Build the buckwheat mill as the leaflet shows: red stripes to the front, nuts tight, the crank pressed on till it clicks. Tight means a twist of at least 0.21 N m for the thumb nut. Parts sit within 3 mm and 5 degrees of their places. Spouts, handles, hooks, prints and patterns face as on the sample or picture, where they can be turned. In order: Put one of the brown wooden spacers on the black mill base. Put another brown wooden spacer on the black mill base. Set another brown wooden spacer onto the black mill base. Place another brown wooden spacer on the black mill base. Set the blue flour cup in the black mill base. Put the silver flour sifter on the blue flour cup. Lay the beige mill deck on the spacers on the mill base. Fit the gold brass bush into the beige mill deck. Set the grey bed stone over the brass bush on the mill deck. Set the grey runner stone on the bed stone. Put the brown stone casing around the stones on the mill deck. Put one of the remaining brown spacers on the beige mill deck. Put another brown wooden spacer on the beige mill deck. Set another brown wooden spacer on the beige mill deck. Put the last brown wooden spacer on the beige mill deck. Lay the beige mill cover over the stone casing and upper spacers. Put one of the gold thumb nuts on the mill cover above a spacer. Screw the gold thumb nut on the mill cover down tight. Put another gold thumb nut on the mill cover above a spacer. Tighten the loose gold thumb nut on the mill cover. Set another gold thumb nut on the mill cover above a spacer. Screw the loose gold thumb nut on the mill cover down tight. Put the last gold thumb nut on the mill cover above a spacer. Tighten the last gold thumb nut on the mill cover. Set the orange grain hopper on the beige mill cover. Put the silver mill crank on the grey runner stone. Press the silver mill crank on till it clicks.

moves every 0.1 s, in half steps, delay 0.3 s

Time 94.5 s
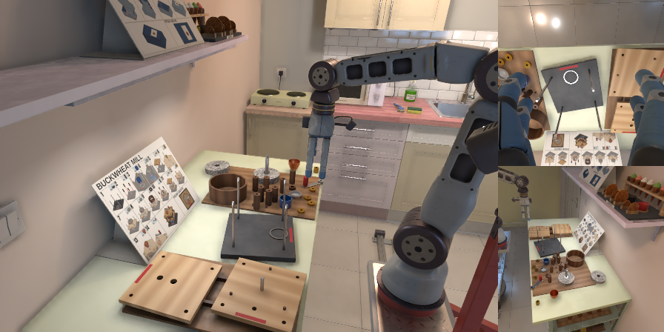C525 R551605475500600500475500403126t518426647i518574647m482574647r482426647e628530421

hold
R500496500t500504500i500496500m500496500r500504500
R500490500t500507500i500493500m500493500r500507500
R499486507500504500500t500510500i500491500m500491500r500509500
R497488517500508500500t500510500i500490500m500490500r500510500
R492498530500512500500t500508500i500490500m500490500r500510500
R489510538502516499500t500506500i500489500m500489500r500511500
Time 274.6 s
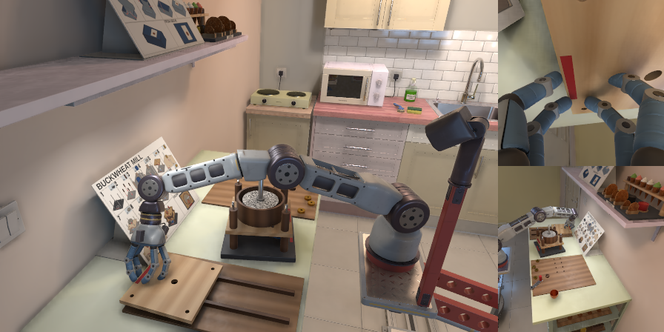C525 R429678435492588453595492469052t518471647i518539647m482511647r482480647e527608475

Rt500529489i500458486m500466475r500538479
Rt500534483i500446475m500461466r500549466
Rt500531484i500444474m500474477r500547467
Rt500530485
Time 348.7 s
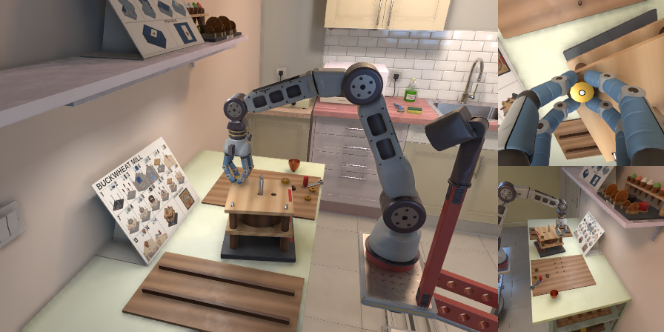C525 R492639516501600500590499456007t518489647i518512647m482513647r482491647e581552495

R500498500500626500500t500509496i500485493m500487494r500513493
R498498501500626500500t500510495i500483492m500485493r500515492
R498498501500628500500t499510495i500483491m500484492r500516491
R498496501501628502500m500485493r500516492
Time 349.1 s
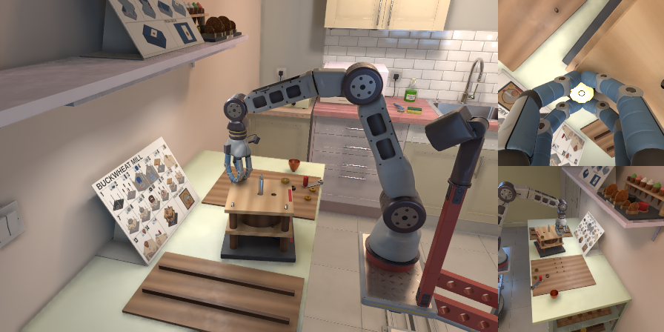C525 R492639516501600500553499415000t519494645i518507646m482508645r482495645e581552495

R498496501503628501500
R498496501500628500500
R498496501500628500500
R498496501500628500500
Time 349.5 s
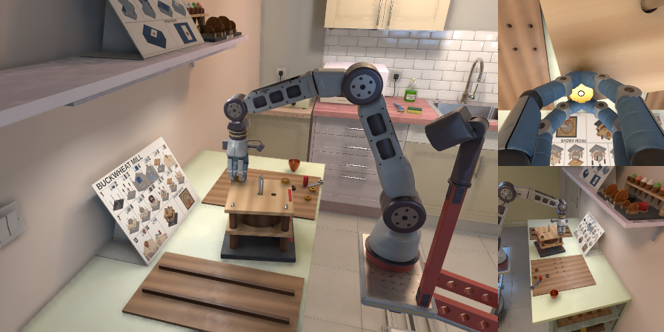C525 R492640515501600499467500406000t519496645i518505645m482506644r482496645e582551495

R498496501500624500500
R498496501500606500500
R498496501501586502500
R498496501501576502500
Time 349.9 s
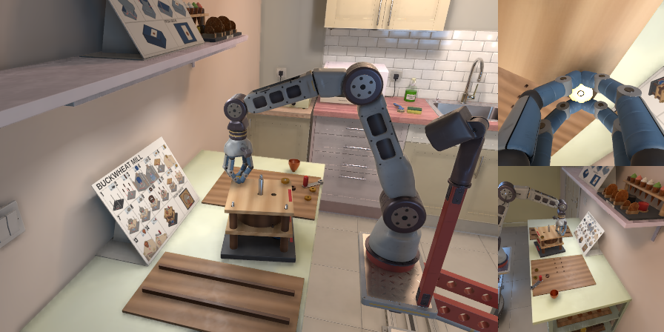C525 R492640515501600500406501467000t519496645i518505645m482505644r482496645e581551495

R498496501500574500500
R498496501500574500500
R498496501500574500500
R498496501500574500500
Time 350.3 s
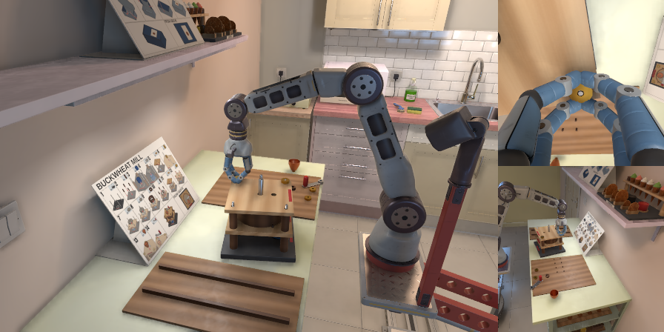C525 R492640515500600500405500532000t519495645i518504645m482505644r482495645e582551495

R498496501500574500500
R498496501501574502500
R498496501501576502500
R497496499500576500500
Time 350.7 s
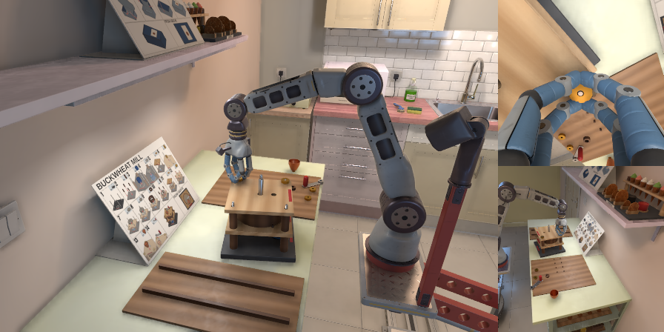C525 R492640516501600499434501575000t519495645i518504645m482506644r482496645e581552495

R497496499500574500500
R498496501500574500500
R498496501501572502500
R498496501502556499500t499512495i500487493
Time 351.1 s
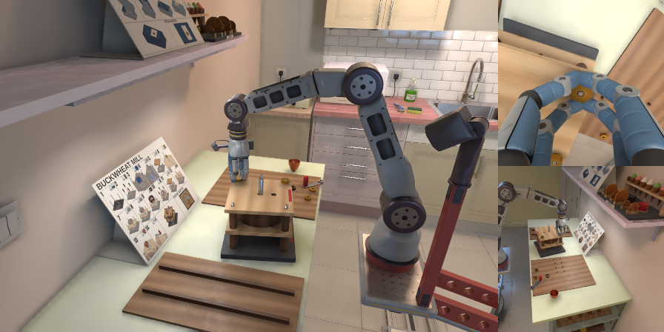C525 R492640516501600499480501598000t519494645i518502644m482507645r482498645e582551495

R498496501502538499500
R498496501500528500500t499512494
R498496501501526502500
R500500500500494500500
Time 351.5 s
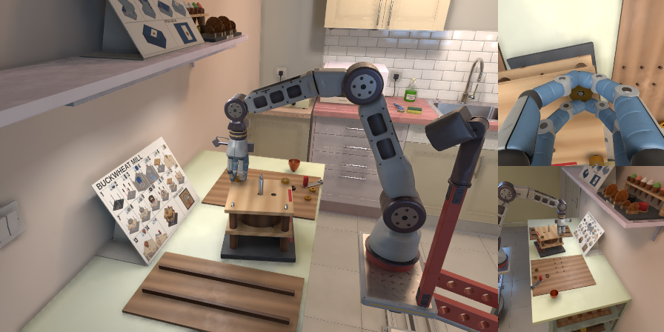C525 R493640515501600500526500597000t519494645i518501644m482507645r482500643e582551495

hold
hold
hold
hold
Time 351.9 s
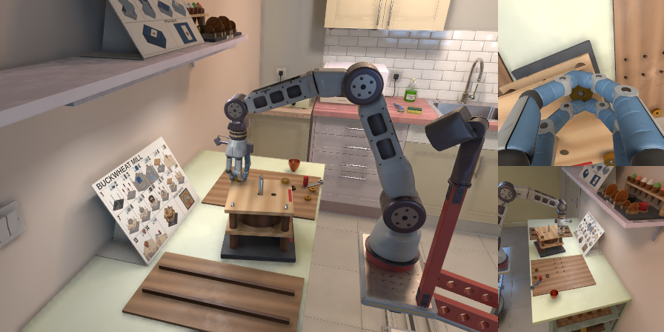C525 R493640515501600500536500593000t520494645i518501644m482507645r482500643e582551495

R500500500502512499500t499507497i500492496m500490496r500506497
R500500500502522499500
R500500500500528500500t499508496i500491495m500489495r500507496
R500500500500528500500t499510495i500489493m500486493r500508495
R500500500500522500500t499512494i500487492m500483491r500510494
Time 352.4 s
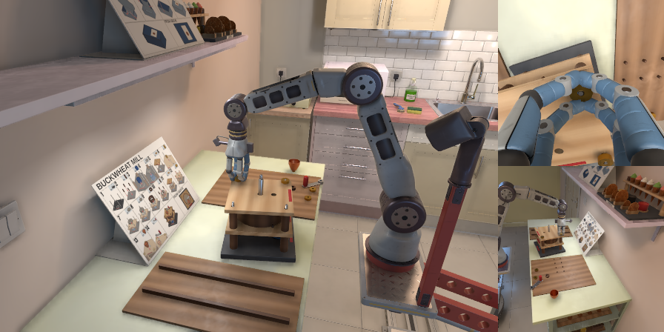C525 R493640515501600500535500594000t520494645i518502645m482507645r482500643e581552495

Rm500482491
Rt498513494i500486492m500481491r500511494
hold
R500500500500504500500m500480490
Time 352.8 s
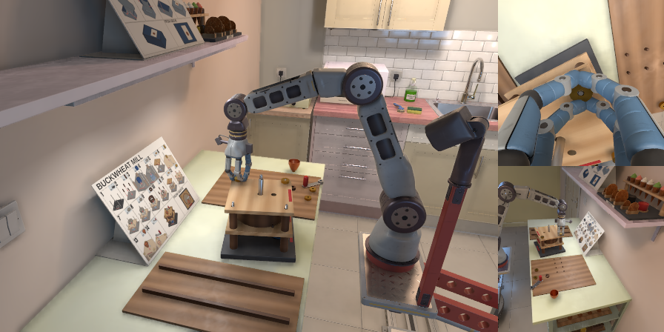C525 R493640515501600500550500587000t520494646i518502644m482509646r482501643e581551495

R500500500502514499500
R500500500502524499500
R500500500500530500500
R500500500500530500500
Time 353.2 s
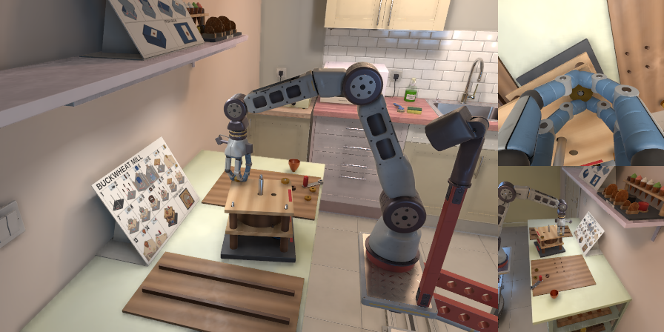C525 R493640515501600499551500586000t520495646i518502644m482510647r482501643e581552495

R500500500500522500500
hold
hold
hold
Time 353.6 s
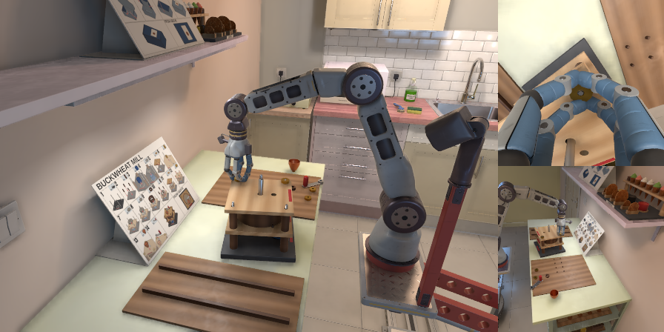C525 R493640515501600499564500577000t520494646i518501644m482511647r482501643e582551495

R500498500t499507496i500493495m500485493r500504497
Rt499496499i500506500m500498498r500491502
Rt499489501i500515502m500506500r500482504
Rt499488501i500518503m500507500r500480504
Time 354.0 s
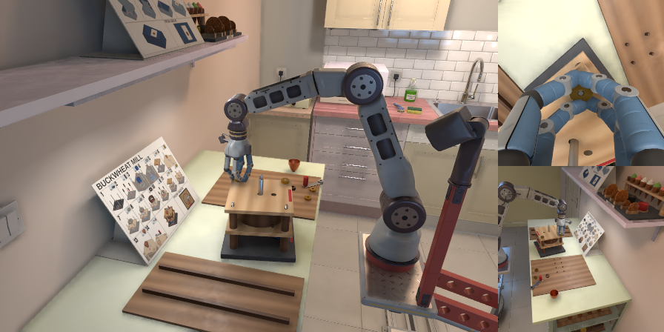C525 R493639515501600499566500575000t520494646i518501644m482511647r482501643e582551495

Rt499490501i500520503r500476505
R497496499t499491501i500522504m500505501r500473506
Ri500523505r500470507
R496498500t500500501i500512502m500501500r500473505
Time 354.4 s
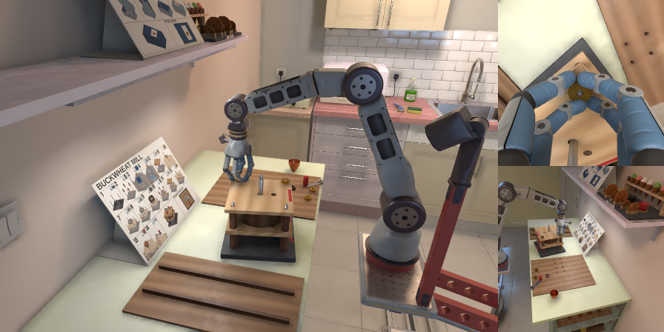C525 R493640516501600499567500574003t519486646i518504643m482515646r482499642e582551495

Rt500503500i500498500r500497501
Ri500493499r500508499
Rr500511499
R502496499t500501499i500498499m500499499r500503498
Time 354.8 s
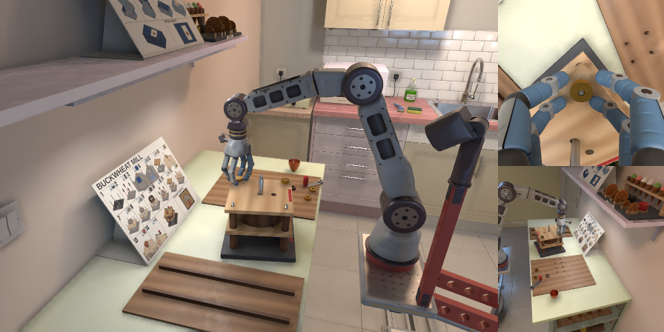C525 R492639515501600499568500574030t518479647i518525647m482519647r482470648e581551495

R503482501500498500500t500499500i500499500m500501500r500503499
R506464504500492500500t500499500
R533454518500478500500
R563458535500462500500
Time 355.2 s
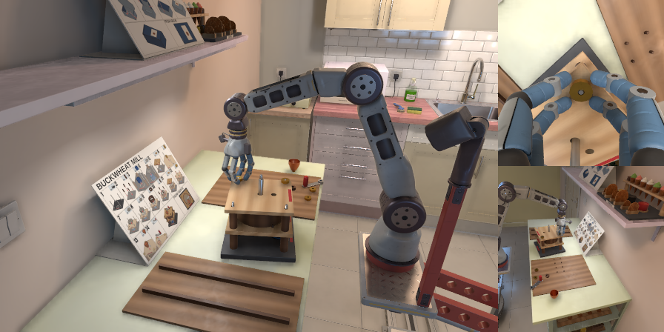C525 R493638515501600499568500573022t518482646i518519646m482518646r482479646e582551495

R590490551500448500500
R601528556500438500500
R609552557500432500500
R606558556500428500500
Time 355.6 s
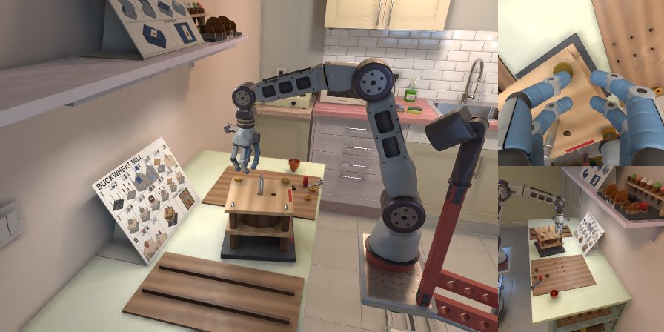C525 R501630520500600500553500585022t518481646i518519647m482519646r482481646e588549495

R603564555502424499500
R601568555502420499500
R600570553500420500500
R598574554500422500500
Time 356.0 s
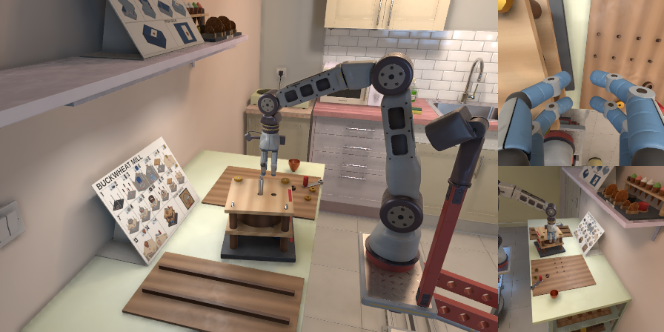C525 R522641532500600499507501600022t518481646i518519647m482519646r482481646e602545495

R597576552502426499500
R594578551502430499500
R589580549501436497500
R583580545501444497500
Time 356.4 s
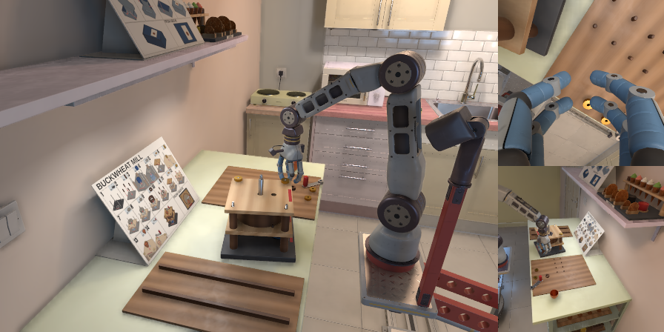C525 R543655543500600499454500589022t518481646i518519647m482519646r482481646e609543496

R563570535502460499500
R541554521500476500500
R518532509
hold
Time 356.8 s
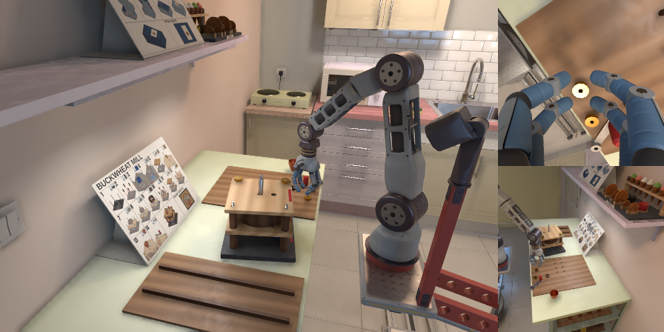C525 R561672553501600500421501562022t518481646i518519647m482519646r482481646e609544502

R500500500502500499500
hold
hold
R498504505500498500500
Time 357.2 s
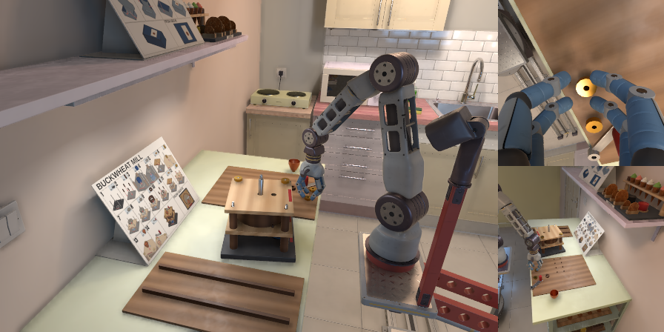C525 R564677555500600500417501556022t518481646i518519647m482519646r482481646e607545506

R495510509500496500500
R494514511500496500500
R495514509
R498516505
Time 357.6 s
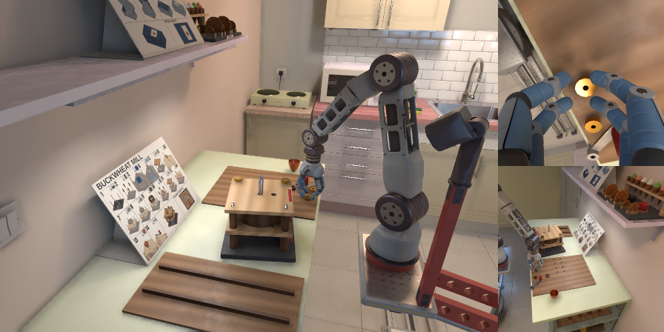C525 R564678556501600500417500555022t518481646i518519647m482519646r482481646e607545506

R498516501t500501500i500498500m500499500
R500512500t500505500i500495500m500496500r500504500
R500506500
Rt500505500i500495500m500496500
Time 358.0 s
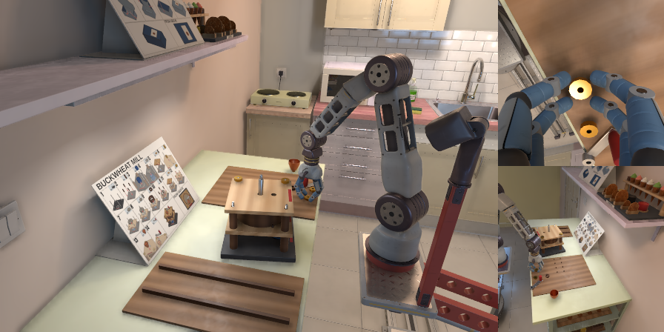C525 R563681557501600500416501554022t518481646i518519647m482519646r482481646e604546509

Rt500505500i500495500m500496500r500504500
Rt500505500i500495500m500496500
R500498500t500505500i500495500m500496500r500504500
Rt500505500i500495500m500495500r500504500
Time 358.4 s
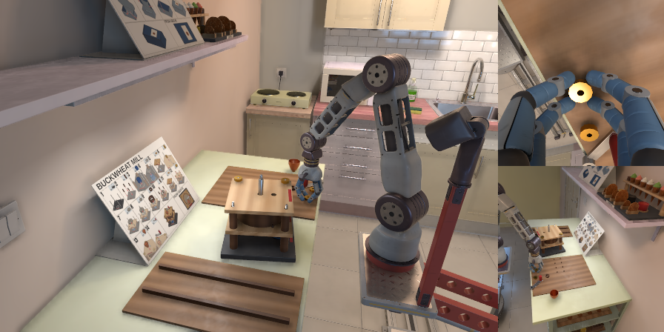C525 R563682557501600500416500554011t518486646i518514647m482515646r482485646e603547510

Rt500505500i500495500m500495500r500504500
Rt500505500i500495500m500494500r500504501
Rm500494499r500505500
Ri500496499m500494499r500506500
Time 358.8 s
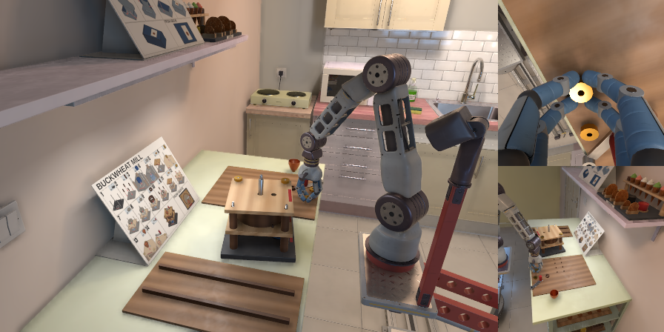C525 R563682557501600500416500554002t518492647i518509647m482511647r482488646e604547510

Rt500505498i500493498m500494498r500505498
Rt500509496i500487494m500488495r500511495
Rt500512494i500483491m500483492r500515492
Rt500513493i500481490m500482491r500517491
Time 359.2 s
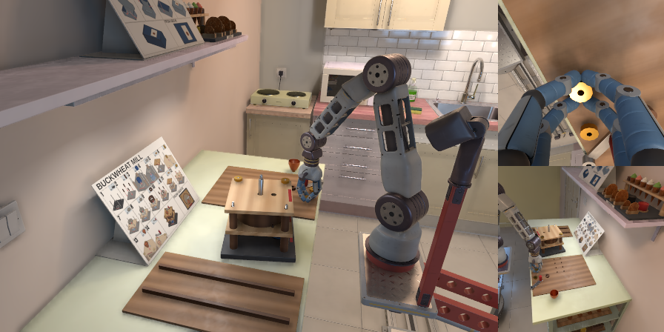C525 R563682557501600500416500554000t519493648i518508648m482509648r482490648e604547510

Rt499512494i500482491m500482491r500517492
Rr500517492
hold
hold
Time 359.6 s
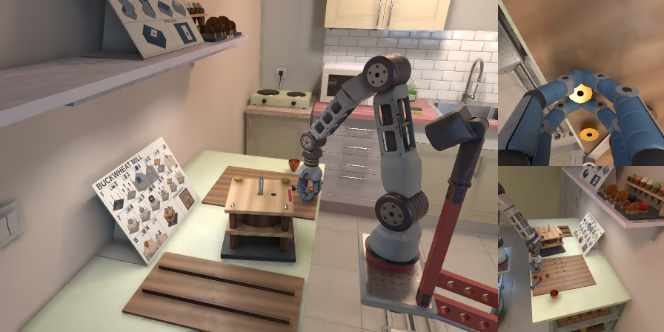C525 R563682557501600500416500554000t520497646i518504646m482506647r482492646e604547510

R500486500
R500468500500496500500
R498442496501484502500
R495422489498468501500
R489406468500440500500
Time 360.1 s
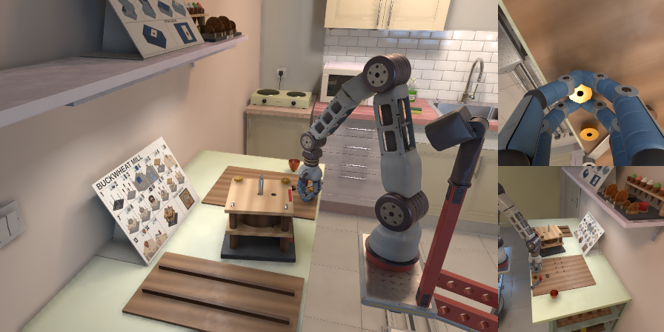C525 R563681557501600500416501554000t520498646i518504646m482505646r482493646e604547510

R480402448500414500500
R473412429500400500500
R469426424499396498500
R469438420499394498500
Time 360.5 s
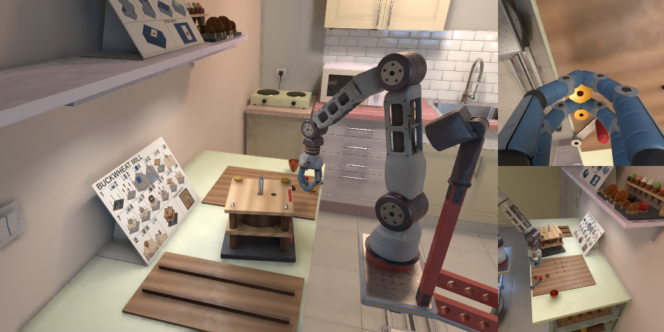C525 R562666554500600500406500533000t520498646i518504646m482505646r482492646e612543500

R470444421497392499500
R470450421498392501500
R468452422498392501500
R470456421500394500500
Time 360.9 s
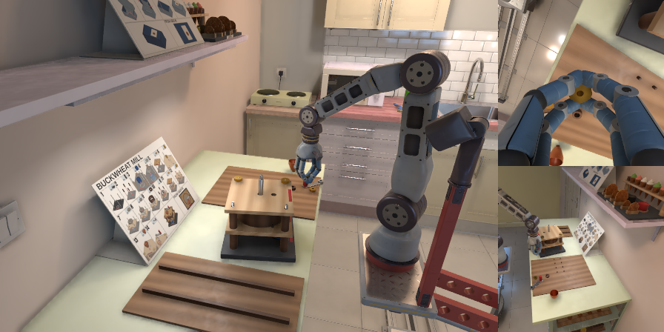C525 R556650539500600501407500462000t520498646i518504646m482505646r482493646e622542488

R470462421499394498500
R469466420498394501500
R466470419498392501500
R468472413498392501500
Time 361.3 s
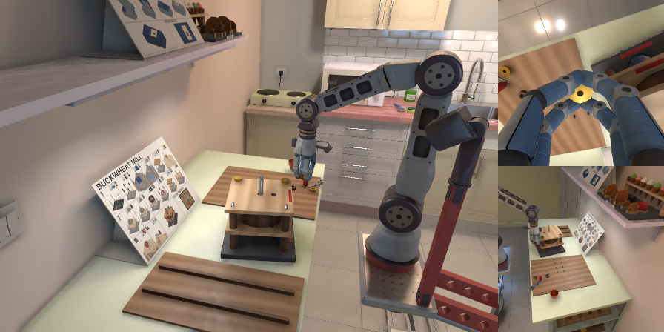C525 R550640523500600501459501409000t520498646i518504646m482505646r482493646e629542483

R466478408499394498500
R463484402499394498500
R460490400498394501500
R457494394498398501500
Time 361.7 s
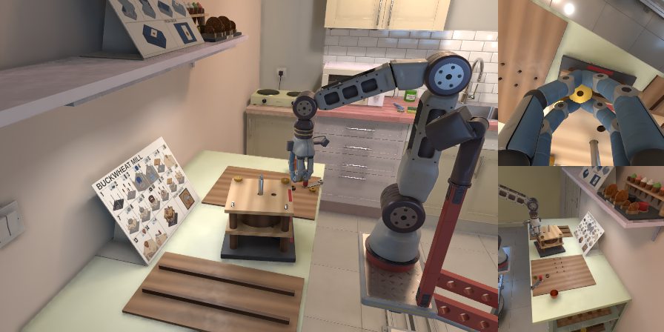C525 R544634506500600500533500406000t520498646i518504646m482505646r482493646e632542483

R458500396498408501500
R466512414498434501500
R478520444498462501500
R487516473498484501500
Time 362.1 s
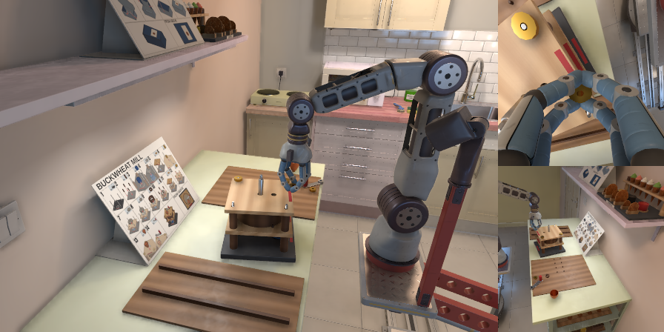C525 R536631485500600501588500453000t520498646i518504646m482505646r482493646e627541485

R496506491
hold
R500500500500500500500
R500500500
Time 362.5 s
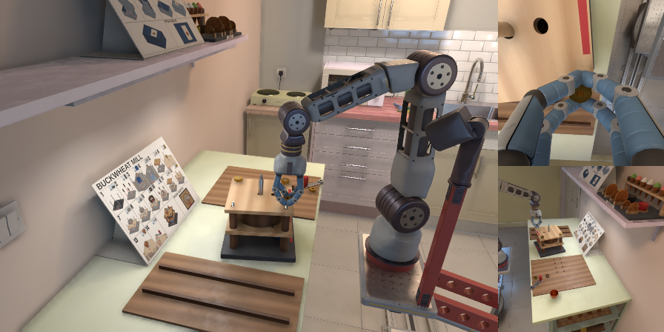C525 R531634472500600500599500485000t520498646i518504646m482505646r482493646e621542484

R500506500
R498510501
R498512501
R500512500
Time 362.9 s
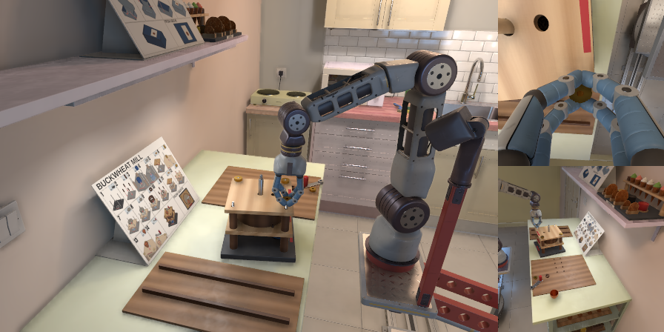C525 R531634472500600500599500485000t520498646i518504646m482505646r482493646e621542484

R501512502
R500500500
hold
hold
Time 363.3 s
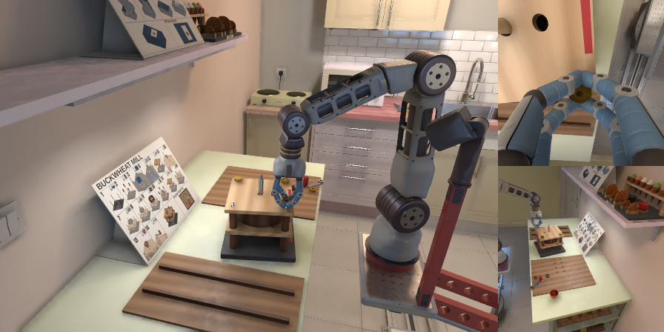C525 R531636472500600500599500485000t520498646i518504646m482505646r482492646e620542484

hold
R500498500
hold
R500498500
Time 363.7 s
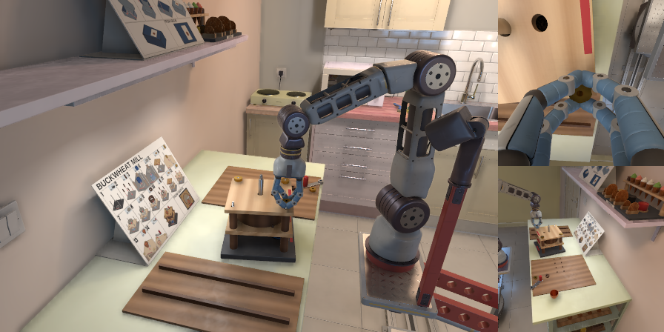C525 R531636472500600500599500485000t520498646i518504646m482505646r482493646e620542484

R500494500
R500492500
R500494500
R500498500
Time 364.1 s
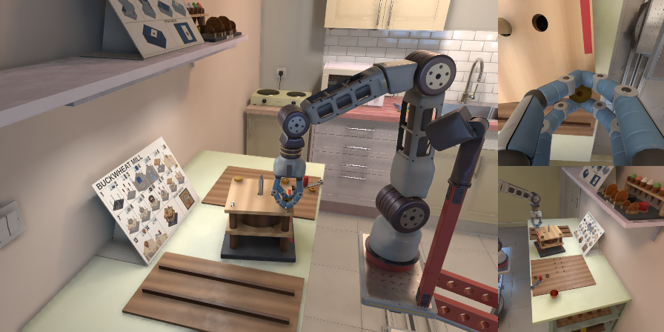C525 R531636472500600500599500485000t520498646i518504646m482505646r482493646e620542484

hold
hold
hold
R502502499
R502506499
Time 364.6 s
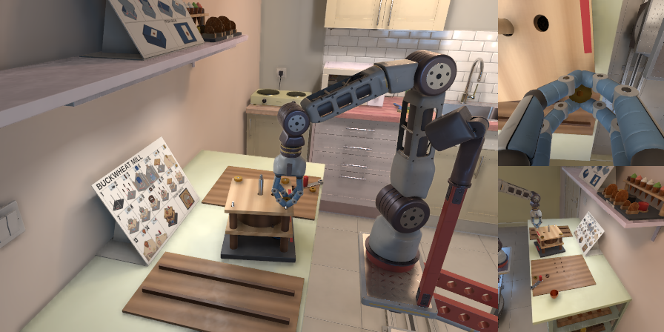C525 R531634472500600500599500485000t520498646i518504646m482505646r482493646e620542484

R502508499
R500510500
R500510500
R500512500
R500512500
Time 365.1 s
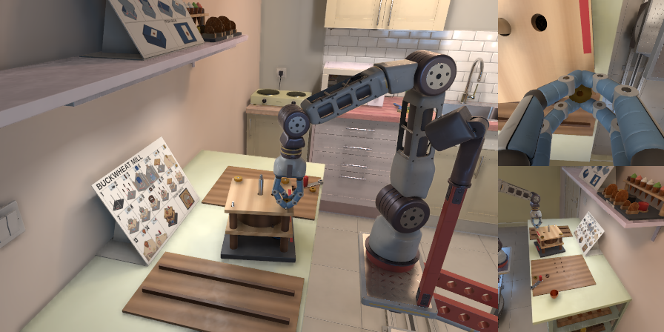C525 R531636472500600500599500485000t520498646i518504646m482505646r482493646e620542484

R500510500
R500506500
hold
hold
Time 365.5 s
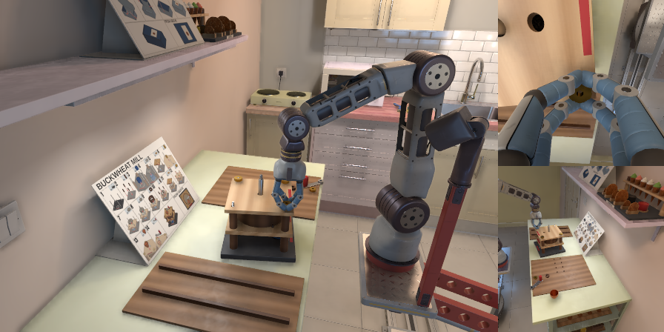C525 R531638472500600500599500485000t520498646i518504646m482504646r482493646e619542484

R499502498500550500500i500482491r500517492
R499502498500598500500t498511494i500481490m500484491r500518491
R499502498500624500500
R500502500500626500500
R500502500498628501500m500483491
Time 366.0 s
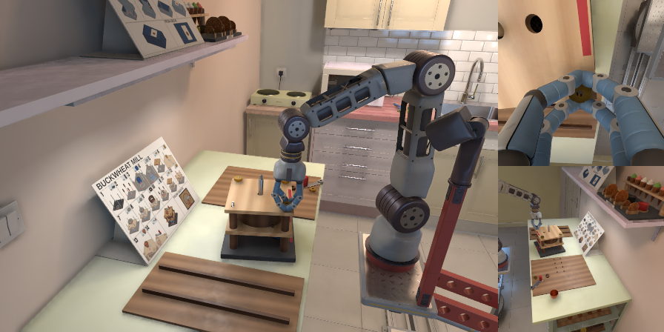C525 R531638472500600500597500474000t520498646i518504646m482504646r482493646e619542484

R500502500498626501500
R500502500500626500500
R500502500499626498500
R501502502499626498500
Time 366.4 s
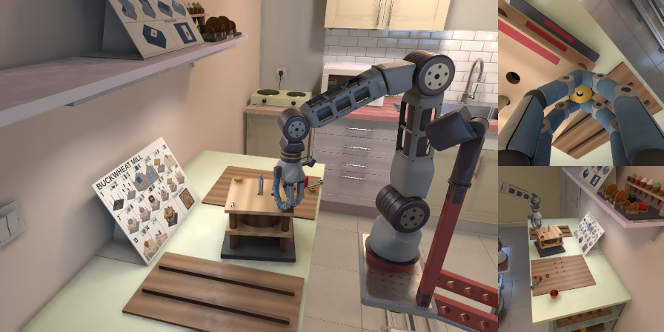C525 R531638472500600500542500409000t520498646i518504646m482504645r482494646e619542484

R503502501500626500500
R503500501500628500500i500480489r500519490
R502500499500628500500t498512494
R502502499500626500500
